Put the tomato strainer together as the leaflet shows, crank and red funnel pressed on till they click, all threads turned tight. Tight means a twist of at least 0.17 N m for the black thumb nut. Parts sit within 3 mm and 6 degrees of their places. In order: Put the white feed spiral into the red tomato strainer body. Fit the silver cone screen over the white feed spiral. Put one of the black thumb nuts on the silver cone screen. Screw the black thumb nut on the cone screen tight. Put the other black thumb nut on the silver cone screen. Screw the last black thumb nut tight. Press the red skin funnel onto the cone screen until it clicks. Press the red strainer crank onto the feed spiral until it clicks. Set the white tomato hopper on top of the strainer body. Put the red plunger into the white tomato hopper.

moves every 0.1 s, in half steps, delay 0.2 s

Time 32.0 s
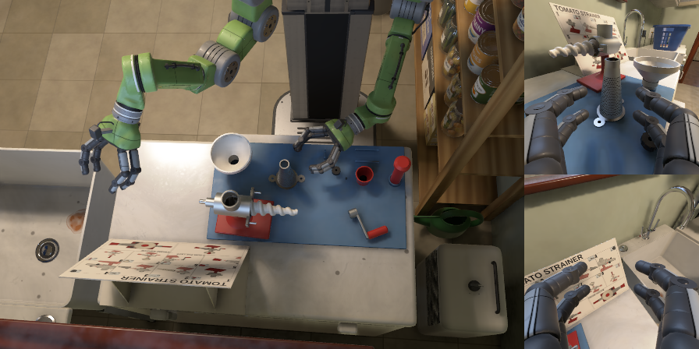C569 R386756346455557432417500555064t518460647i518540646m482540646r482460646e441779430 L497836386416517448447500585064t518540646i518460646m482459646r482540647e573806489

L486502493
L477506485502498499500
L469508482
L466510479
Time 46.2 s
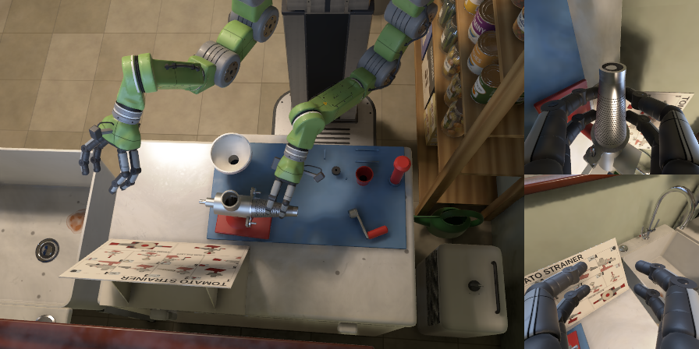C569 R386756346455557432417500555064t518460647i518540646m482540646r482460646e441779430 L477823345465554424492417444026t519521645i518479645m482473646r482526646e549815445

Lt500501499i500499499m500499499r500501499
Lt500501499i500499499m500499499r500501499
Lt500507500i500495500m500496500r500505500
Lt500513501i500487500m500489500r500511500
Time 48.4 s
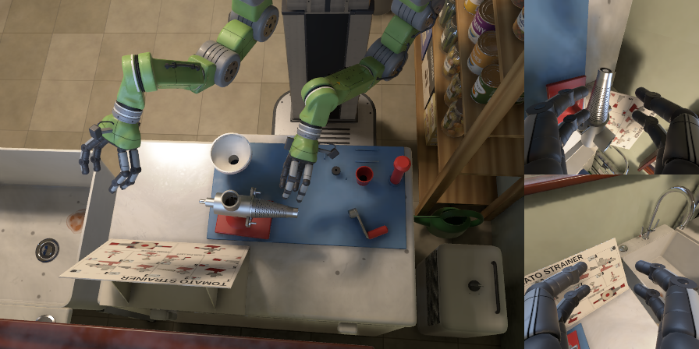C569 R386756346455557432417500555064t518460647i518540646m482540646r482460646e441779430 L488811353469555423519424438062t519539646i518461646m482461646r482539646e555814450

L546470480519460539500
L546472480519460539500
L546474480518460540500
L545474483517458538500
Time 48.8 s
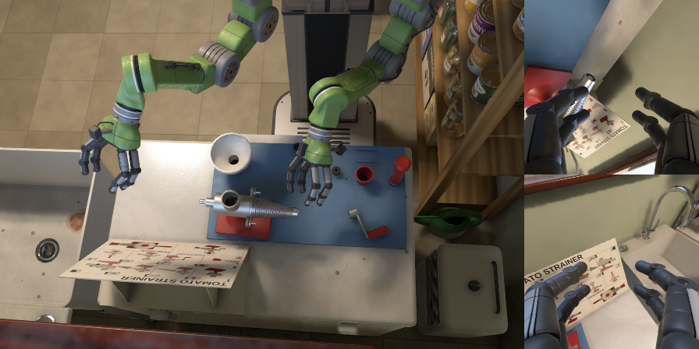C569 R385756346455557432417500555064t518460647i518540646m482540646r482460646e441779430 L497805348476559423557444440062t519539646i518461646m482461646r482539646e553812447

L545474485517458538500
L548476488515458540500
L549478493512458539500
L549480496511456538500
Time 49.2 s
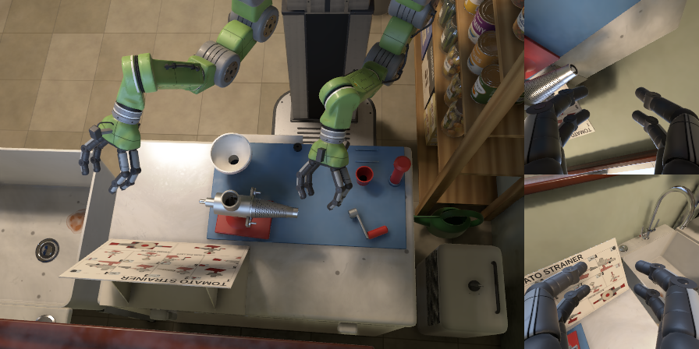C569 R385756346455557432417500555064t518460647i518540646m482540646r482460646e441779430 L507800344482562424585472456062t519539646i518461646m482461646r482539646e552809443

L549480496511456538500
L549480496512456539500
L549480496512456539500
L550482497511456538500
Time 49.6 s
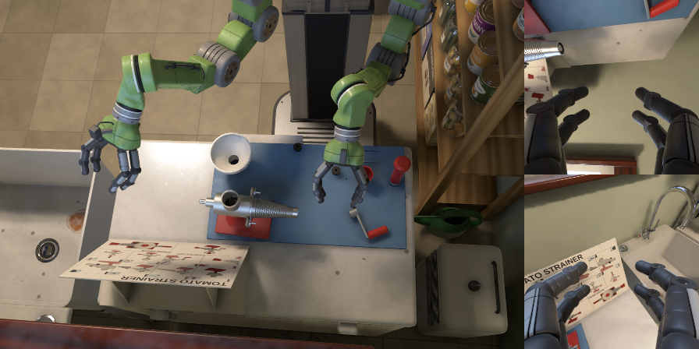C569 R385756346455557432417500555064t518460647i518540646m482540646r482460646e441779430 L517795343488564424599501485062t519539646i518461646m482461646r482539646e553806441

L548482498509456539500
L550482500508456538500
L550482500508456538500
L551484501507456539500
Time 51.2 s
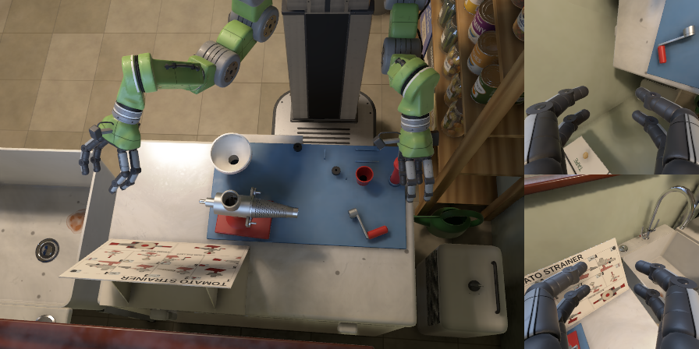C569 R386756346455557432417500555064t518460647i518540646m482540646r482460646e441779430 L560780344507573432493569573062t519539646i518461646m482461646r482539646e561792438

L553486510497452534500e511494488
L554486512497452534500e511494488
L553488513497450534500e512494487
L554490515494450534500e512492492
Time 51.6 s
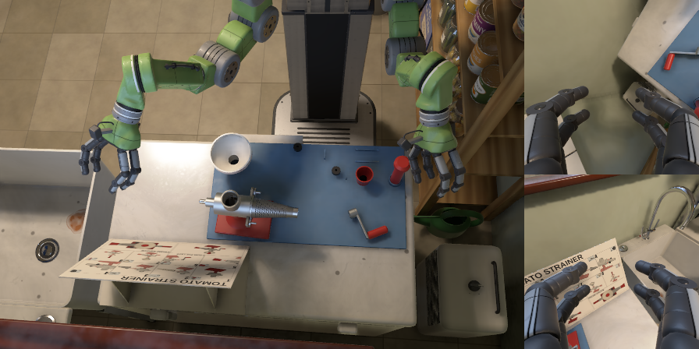C569 R386756346455557432417500555064t518460647i518540646m482540646r482460646e441779430 L571777346512574433453563562062t519539646i518461646m482461646r482539646e563791437

L555490516494452534500e513494494
L556492520493452532500e513494497
L556494523493450532500e513496500
L557496528492450531500e512498505
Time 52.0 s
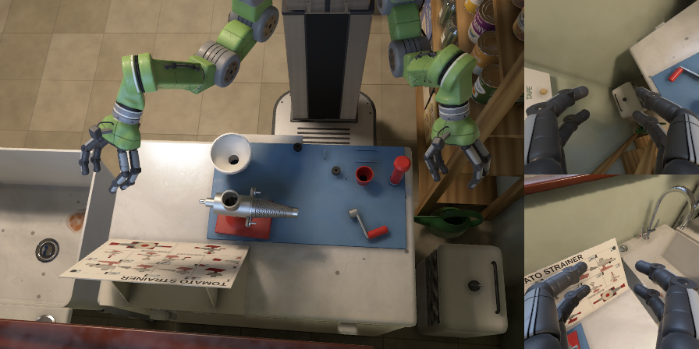C569 R386756346455557432417500555064t518460647i518540646m482540646r482460646e441779430 L583775348516575436421549537062t519539646i518461646m482461646r482539646e566790435

L557496530490450529500e512500508
L557498530489450530500e511500507
L557498530489450530500e512496505
L554498530492454528500e513496502
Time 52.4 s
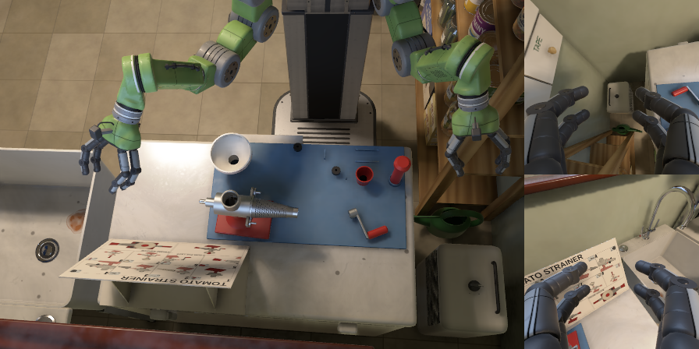C569 R386756346455557432417500555064t518460647i518540646m482540646r482460646e441779430 L595774354522575438405530502062t519539646i518461646m482461646r482539646e569789437

L549498527492458525500e513496500
L541500523494464521500
L533500517494470518500
L524500513495478512500
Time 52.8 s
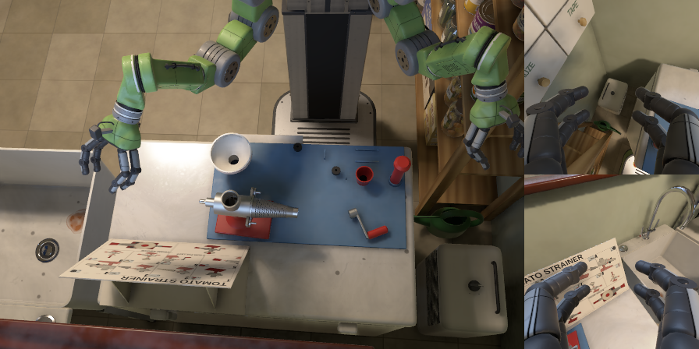C569 R386756346455557432417500555064t518460647i518540646m482540646r482460646e441779430 L606773360526576441405509469062t519539646i518461646m482461646r482539646e572789437

L517500511496486508500e504496499
Le503498497
L503500503500498500500
hold
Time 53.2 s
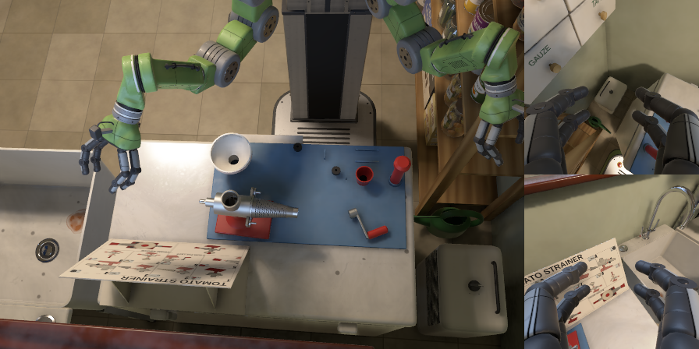C569 R386756346455557432417500555064t518460647i518540646m482540646r482460646e441779430 L611773362528577442410500456062t519539646i518461646m482461646r482539646e573788439

hold
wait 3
L500504500
hold
L500502503
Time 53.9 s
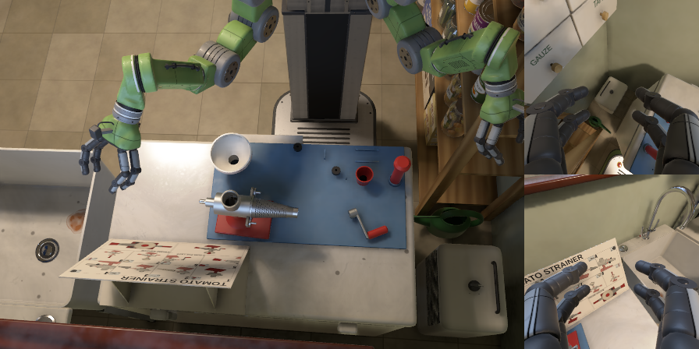C569 R386756346455557432417500555064t518460647i518540646m482540646r482460646e441779430 L611773362529577442410500456062t519539646i518461646m482461646r482539646e573788438

hold
hold
B501499495
B504495482
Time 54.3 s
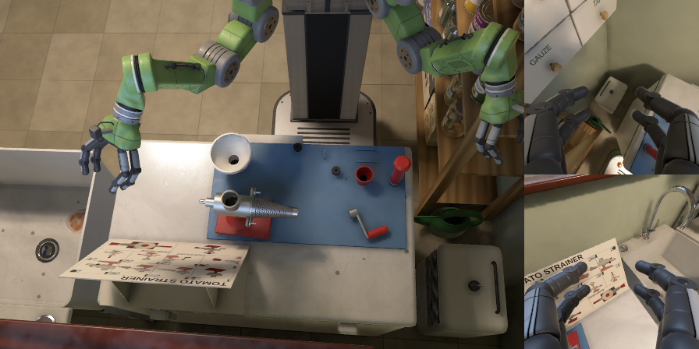C569 R386756346455557432417500555064t518460647i518540646m482540646r482460646e441779430 L611773362529577443410500456062t519539646i518461646m482461646r482539646e573788439

B508489463
B512484448
B513481440
B513482441
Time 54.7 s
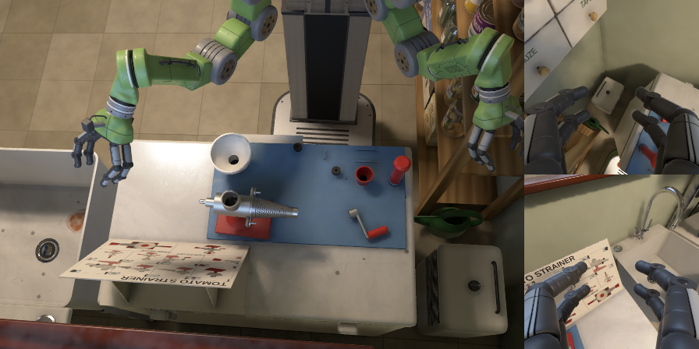C569 R378755352451557434420500560064t518460647i518540646m482540646r482460646e437779433 L604773356525577441408500460062t519539646i518461646m482461646r482539646e568788434

B511485449
B508490464
B503495484
hold
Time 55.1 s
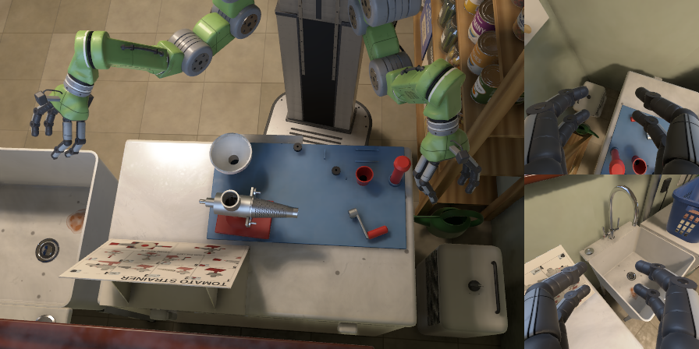C569 R348756371441558443431501572064t518460647i518540646m482540646r482460646e422779442 L571773338516577438403501476062t519539646i518461646m482461646r482539646e552788421

hold
hold
hold
hold
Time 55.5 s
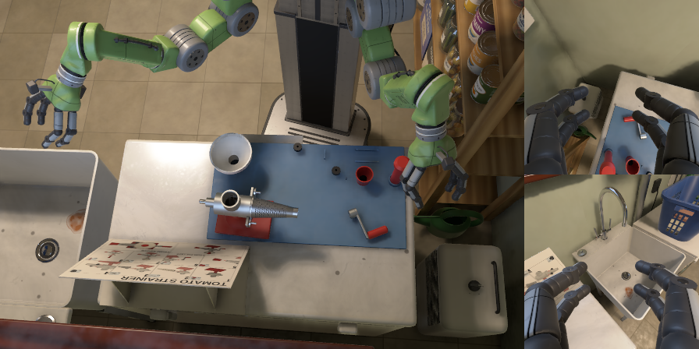C569 R345755376440557445433500574064t518460647i518540646m482540646r482460646e420779444 L568773337514577437402500479062t519539646i518461646m482461646r482539646e549788420

hold
hold
hold
R524492503500492500500t500506500i500494500m500494500r500506500
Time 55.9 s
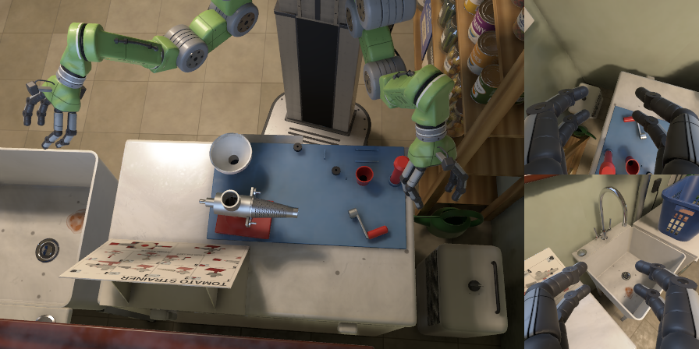C569 R345756375440558445433500574064t518460647i518540646m482540646r482460646e420779444 L567773336514577437402500479062t519539646i518461646m482461646r482539646e549788420

R546486505500484500500t500511500i500489500m500489500r500511500e509500508
R569478507500478500500t500512500i500488500m500488500r500512500
R586474509500474500500t500504499i500494499m500494499r500506499
R603468510500468500500t500514496i500480495m500480495r500520495
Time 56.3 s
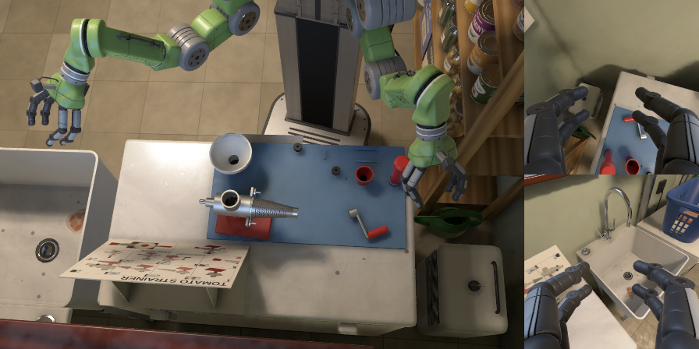C569 R350754376443557442429500570054t518466647i518535647m482535647r482465647e421779445 L567773336514577437402500479062t519539646i518461646m482461646r482539646e549788420

R613464510502462499500t500503500i500497500m500497500r500503500
R618462510500460497500t500510498i500488497m500488497r500512497
R620464509500460497500t500496501i500506502m500506502r500494502
R620476509502460499500t500496501
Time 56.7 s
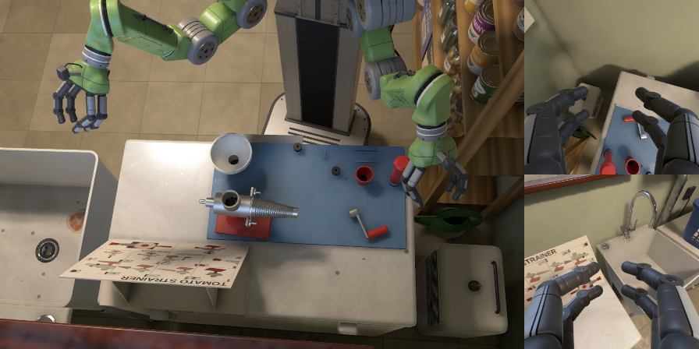C569 R370747377456557430415500553025t518478645i518520644m482520644r482480644e426778448 L567773336514577437402500479062t519539646i518461646m482461646r482539646e549788419

R623486509502458499500
R623504509502458499500
R621520507502458499500
R619538507503458497500
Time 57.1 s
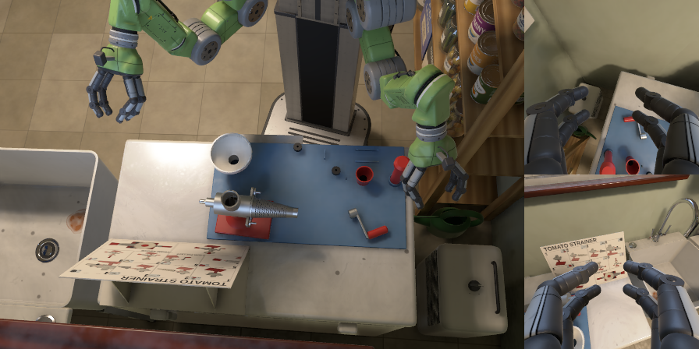C569 R396742379477557421404500528034t518475646i518524646m482524646r482476646e428779448 L567773336514577437402500479062t519539646i518461646m482461646r482539646e549788419

R614550508503460497500
R613558507502462499500
R613562507502462499500
R611564508502460499500
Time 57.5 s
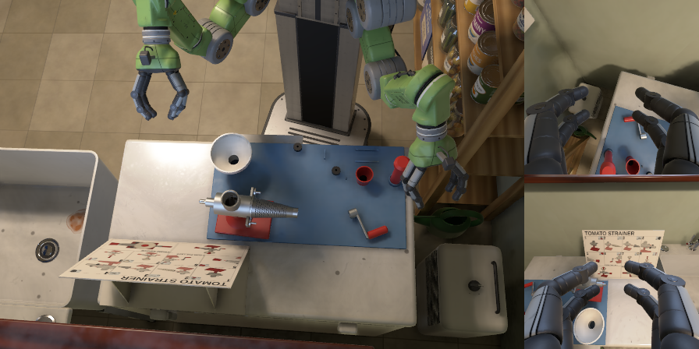C569 R421748380500557418400499500035t518474646i518525646m482525646r482475646e436785452 L567773336514577437402500479062t519539646i518461646m482461646r482539646e549788419

R609568508500462497500
R605574506500464497500
R599580506502466499500
R592588506502468499500
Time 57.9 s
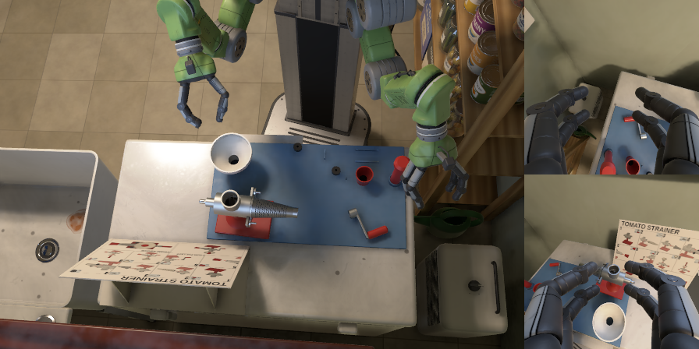C569 R445760382521557420403499474035t518474646i518525646m482525646r482475646e444796459 L567773336514577437402500479062t519539646i518461646m482461646r482539646e549788419

R588596505502470499500
R582602504502472499500
R578604505502472499500
R576606506502472499500
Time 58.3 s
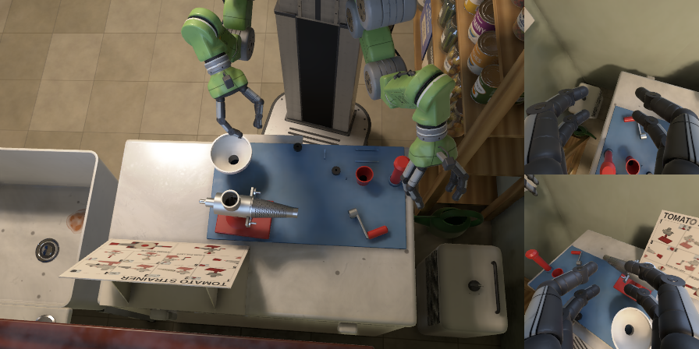C569 R465778383538557427411499454035t518474646i518525646m482525646r482475646e449809467 L567773336514577437402500479062t519539646i518461646m482461646r482539646e549788419

R575606505502474499500
R575606505500476500500
R575606505500476500500
R575606505500474500500
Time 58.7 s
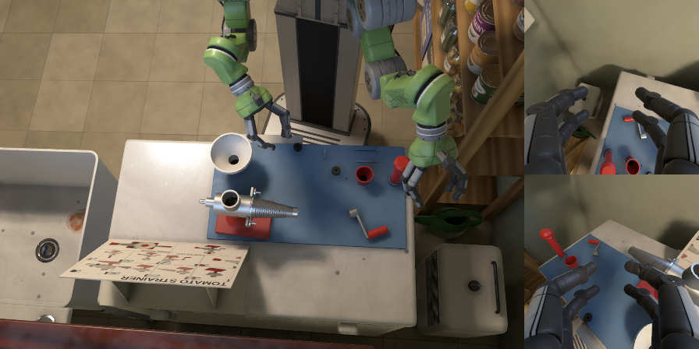C569 R481799384551557436422500438035t518474646i518525646m482525646r482475646e450817479 L567773336514577437402500479062t519539646i518461646m482461646r482539646e549788419

R575606505500474500500
R569600504500476500500
R562590505499480498500
R554576505499482498500
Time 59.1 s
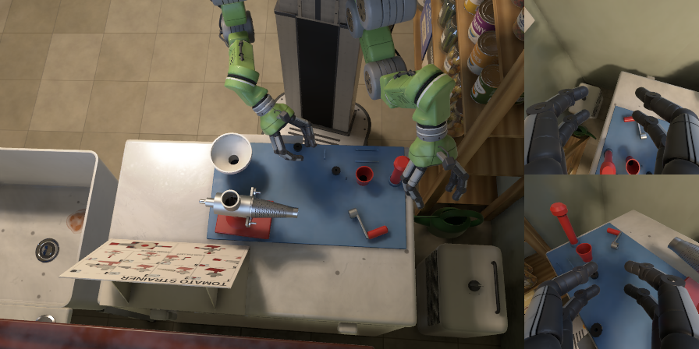C569 R497820384561558446434499425035t518474646i518525646m482525646r482475646e448819486 L567773336514577437402500479062t519539646i518461646m482461646r482539646e549788419

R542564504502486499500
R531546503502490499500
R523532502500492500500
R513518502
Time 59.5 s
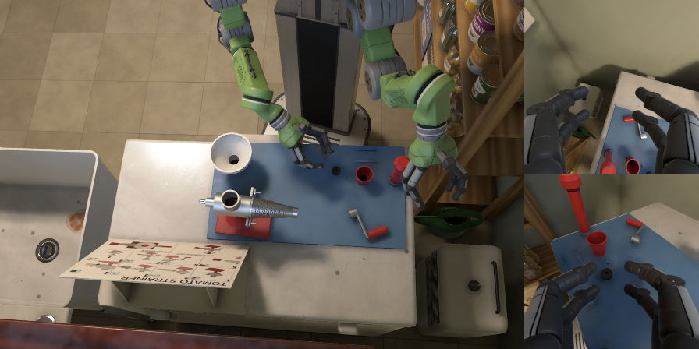C569 R509836385568558454444500417035t518474646i518525646m482525646r482475646e446821486 L567773336514577437402500479062t519539646i518461646m482461646r482539646e549788419

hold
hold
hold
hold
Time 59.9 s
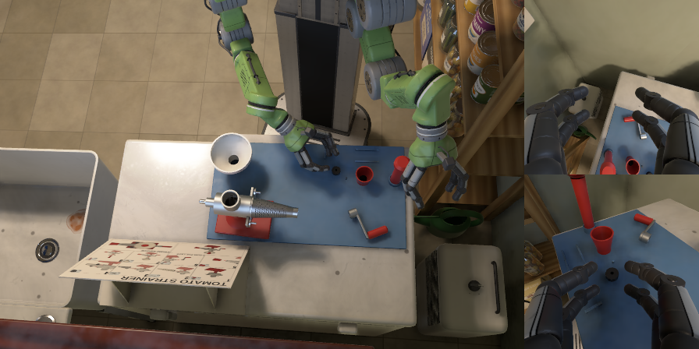C569 R512840386569558456447500415035t518474646i518525646m482525646r482475646e446821485 L567773336514577437402500479062t519539646i518461646m482461646r482539646e549788419

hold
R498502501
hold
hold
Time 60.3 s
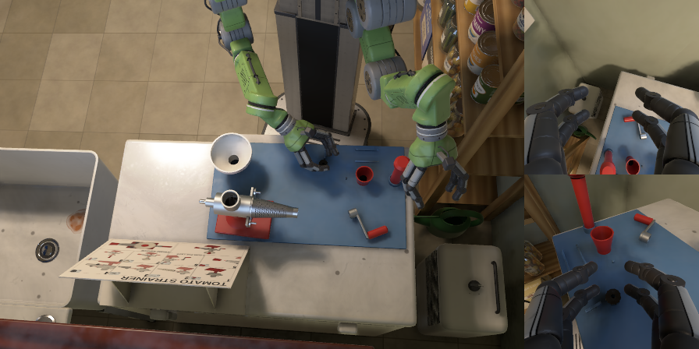C569 R512840386569558456447500415035t518474646i518525646m482525646r482475646e446821485 L567773336514577437402500479062t519539646i518461646m482461646r482539646e549788419

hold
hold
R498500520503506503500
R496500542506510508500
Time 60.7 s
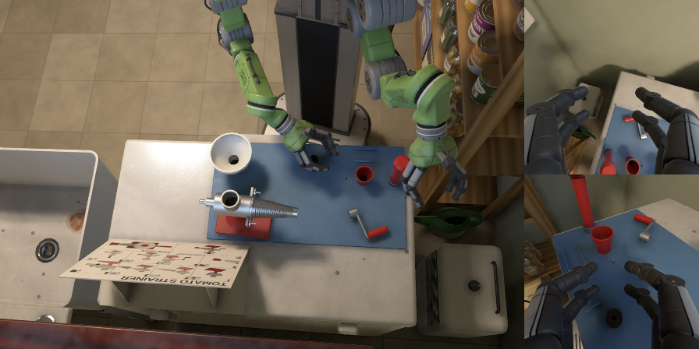C569 R511840386569558456447500415035t518474646i518525646m482525646r482475646e446821485 L567773336514577437402500479062t519539646i518461646m482461646r482539646e549788419

R496498564509516511500
R495496572510520512500
R496496569509518511500
R495498559506516510500
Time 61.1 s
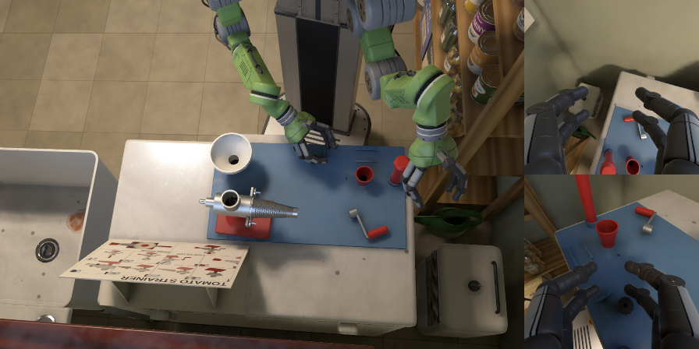C569 R511840393563563454441500419035t518474646i518525646m482525646r482475646e442819491 L567773336514577437402500479062t519539646i518461646m482461646r482539646e549788419

R496500545506512508500
R497500531505508506500
R500500516
hold
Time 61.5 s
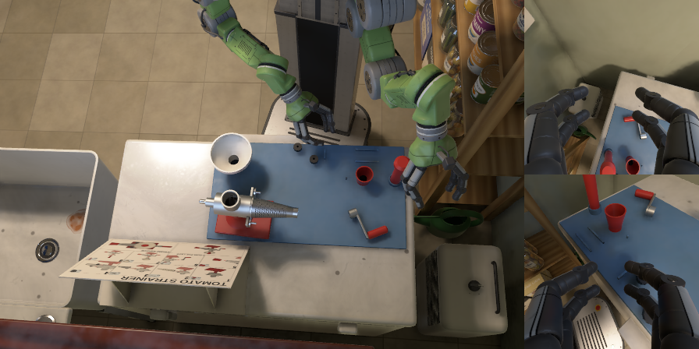C569 R509839406553569451432500427035t518474646i518525646m482525646r482475646e431816496 L567773337514577437402500479062t519539646i518461646m482461646r482539646e549788419

hold
hold
R493502501501492502500
R486500502504482505500
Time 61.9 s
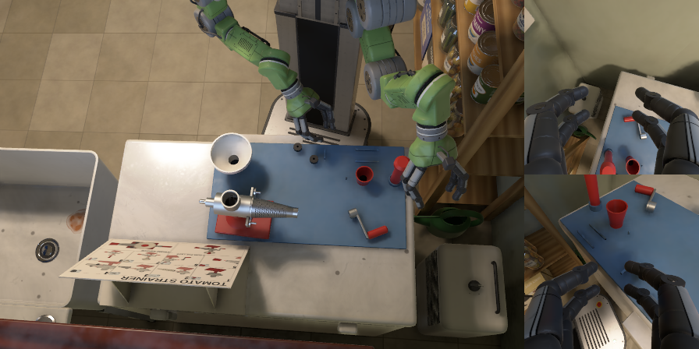C569 R509839407551571451431500428035t518474646i518525646m482525646r482475646e430815495 L567773336514577437402500479062t519539646i518461646m482461646r482539646e549788419

R479500502504474507500
R476500502504470507500
R472500500505462509500
R469498500506458510500
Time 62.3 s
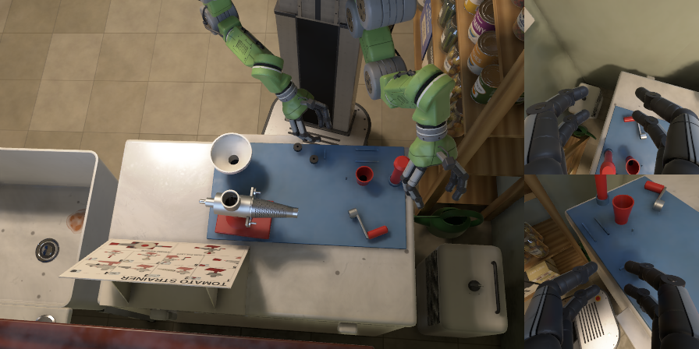C569 R506839408554573459441499419035t518474646i518525646m482525646r482475646e434815497 L567773337514577437402500479062t519539646i518461646m482461646r482539646e549788419

R469498500505458512500
R472500500505462512500
R476500502505468509500
R480500501504474507500
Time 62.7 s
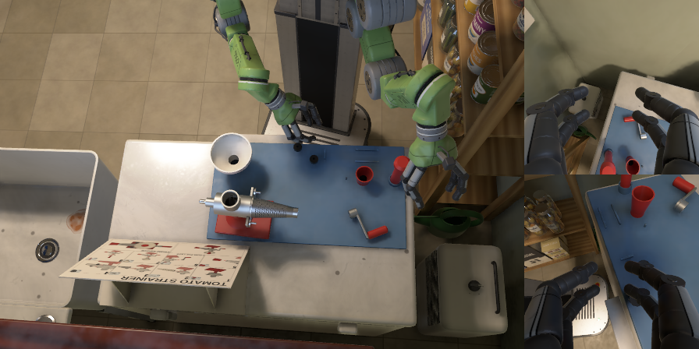C569 R500838409558578478467498406035t518474646i518525646m482525646r482475646e444817493 L567773336514577437402500479062t519539646i518461646m482461646r482539646e549788419

R486502502502480506500
R490502501504486505500
R496502501503492503500
hold
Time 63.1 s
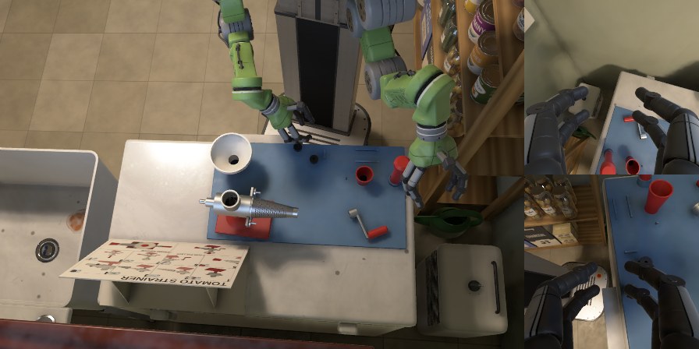C569 R496838409557581490484499401035t518474646i518525646m482525646r482475646e447817486 L567773336514577437402500479062t519539646i518461646m482461646r482539646e549788419

hold
hold
R500504479499510493500
R501506455497518487500
R501506439494522481500
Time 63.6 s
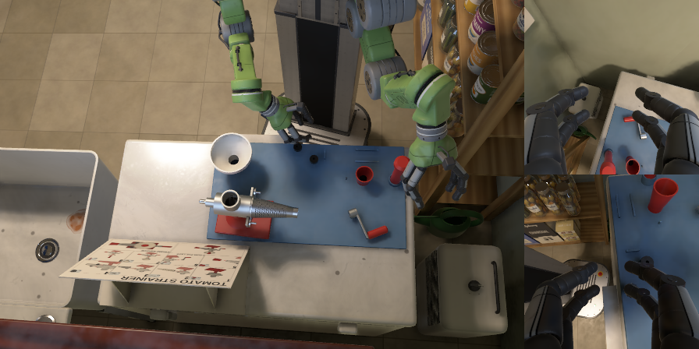C569 R496838409557582492486500401035t518474646i518525646m482525646r482475646e448817484 L567773336514577437402500479062t519539646i518461646m482461646r482539646e549788419

R502506438494524481500
R501506449494520484500
R502504465495514488500
R501504483498508494500
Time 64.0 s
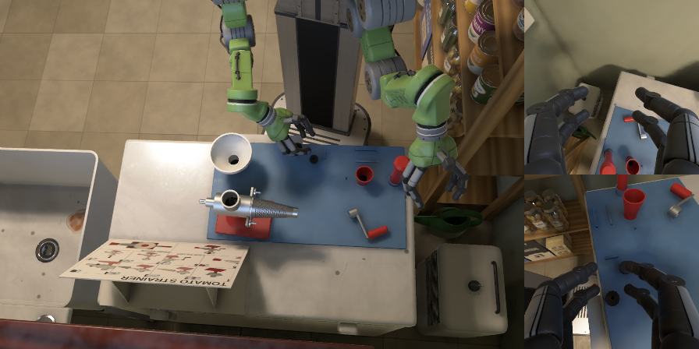C569 R496839398564575482472500404035t518474646i518525646m482525646r482475646e449818481 L567773336514577437402500479062t519539646i518461646m482461646r482539646e549788419

R500502494
hold
hold
R508512501
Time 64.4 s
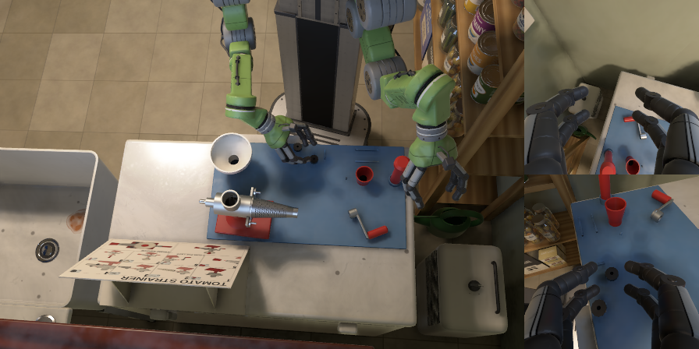C569 R497839393566571476466500406035t518474646i518525646m482525646r482475646e449819480 L567773336514577437402500479062t519539646i518461646m482461646r482539646e549788419

R519524497
R525530492499502498500
R526530491
R523526493
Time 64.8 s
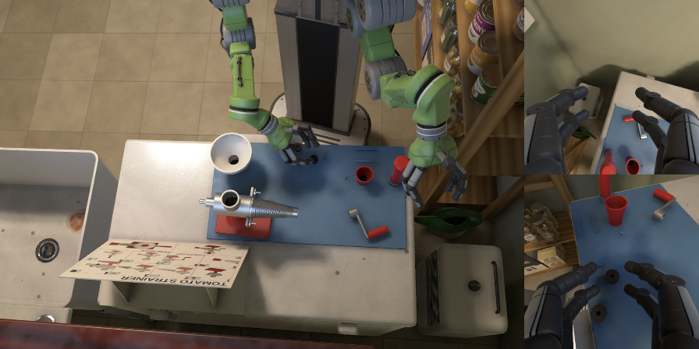C569 R499842392566571476466500406035t518474646i518525646m482525646r482475646e449819481 L567773336514577437402500479062t519539646i518461646m482461646r482539646e549788419

R517520496
R513516497
R507510496
hold
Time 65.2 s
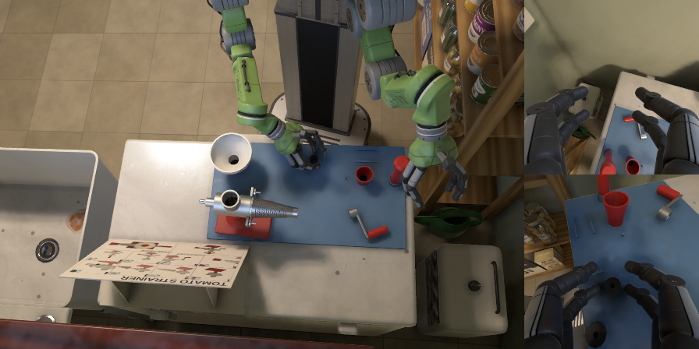C569 R504847390566571475465500406035t518474646i518525646m482525646r482475646e449820480 L567773336514577437402500479062t519539646i518461646m482461646r482539646e549788419

R501502502
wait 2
Rt500488500i500511500m500491500r500509500
Rt500477500i500517501m500493502r500507502
Ri500517501m500493502r500507502
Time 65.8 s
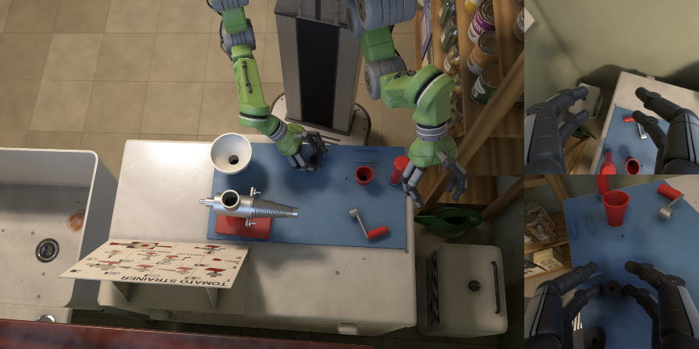C569 R505848390566570475465500406035t518474646i518525646m482525646r482475646e448820479 L567773336514577437402500479062t519539646i518461646m482461646r482539646e549788419

Rt500488500i500515500m500491500r500509500
Rm500489499r500511499
Rm500488498r500512498
Rm500487497r500513497
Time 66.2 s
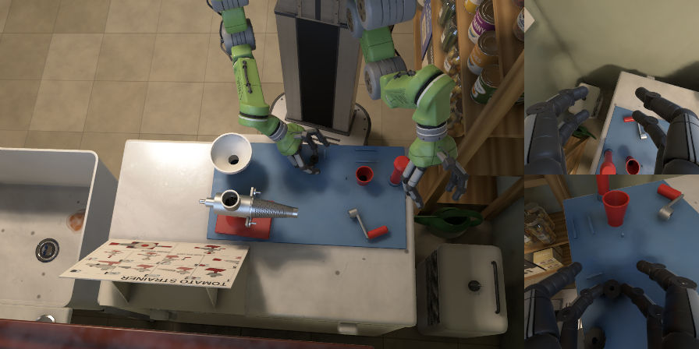C569 R505848390566570475465500406076t518452647i518543647m482518648r482482648e448820479 L567773336514577437402500479062t519539646i518461646m482461646r482539646e549788419

hold
Ri500501500
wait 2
R500500500
R500494500
R500486500
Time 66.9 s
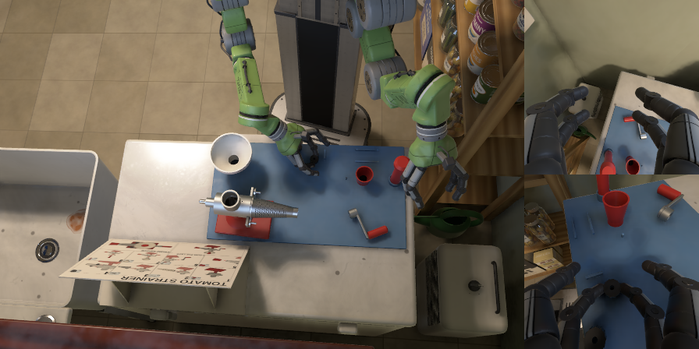C569 R504847390566570475465500406082t518451647i518549647m482517649r482483649e448820479 L567773336514577437402500479062t519539646i518461646m482461646r482539646e549788419

R501478502
R501472502
R498470501
R500482500
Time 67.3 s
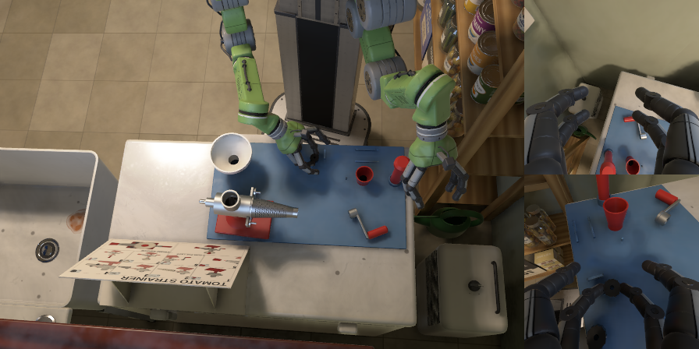C569 R505844390566570475465500406082t518451647i518549647m482517650r482483650e449820479 L567773336514577437402500479062t519539646i518461646m482461646r482539646e549788419

hold
R501500502
Re502508493
hold
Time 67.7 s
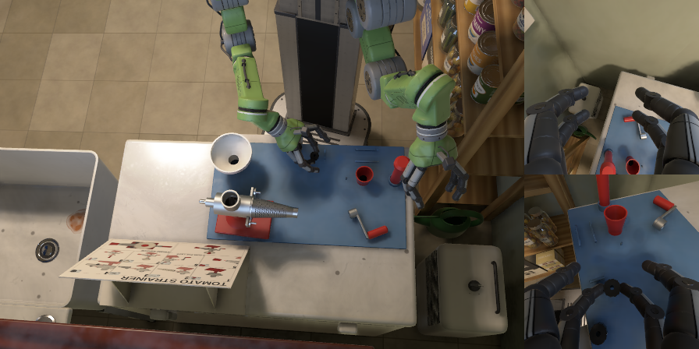C569 R505840390566570475465500406082t518451647i518549647m482517650r482483650e449819478 L567773336514577437402500479062t519539646i518461646m482461646r482539646e549788419

hold
R495494494498502510500
R491486486497506518500
R489478481494510526500
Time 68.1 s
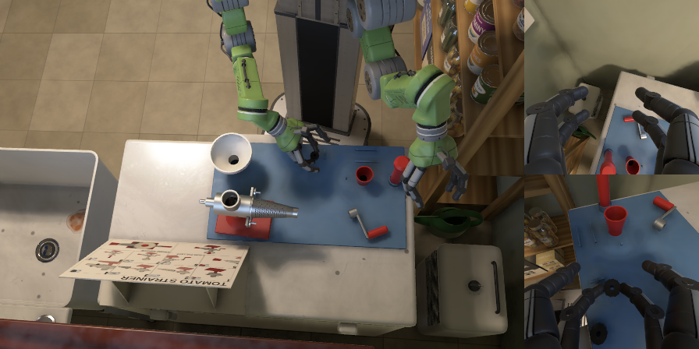C569 R505840390566571475465500406082t518451647i518549647m482517650r482483650e449820478 L567773336514577437402500479062t519539646i518461646m482461646r482539646e549788419

R486474478492512531500
R483466470490514537500e514498454 Le500496500
R482462466489516543500
R482464466489518546500
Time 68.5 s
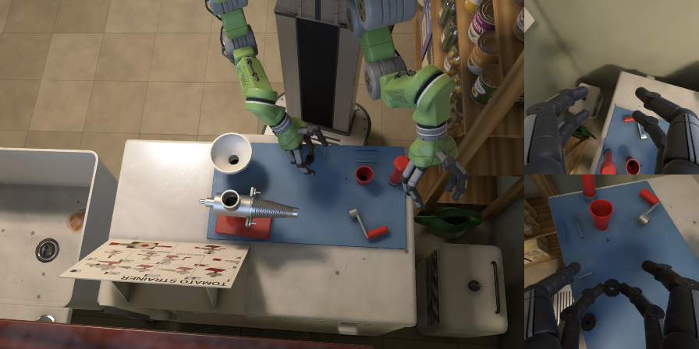C569 R501835385549581467460487409082t518451647i518549647m482517650r482483650e450819473 L567773336514577437402500479062t519539646i518461646m482461646r482539646e549788419

R482468466489520546500
R480474464488518544500
R480476464488518544500
R482482466489518546500
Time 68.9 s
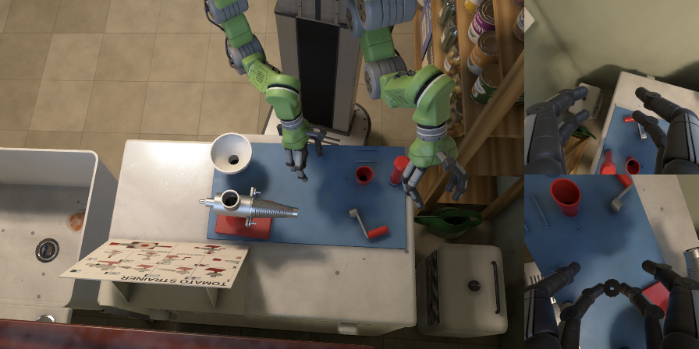C569 R496828377516588456456466417082t518451647i518549647m482517650r482483650e455817462 L567773336514577437402500479062t519539646i518461646m482461646r482539646e549788420

R482486466489518546500
R482492466489518546500
R480494464488518544500
R480498464488516544500
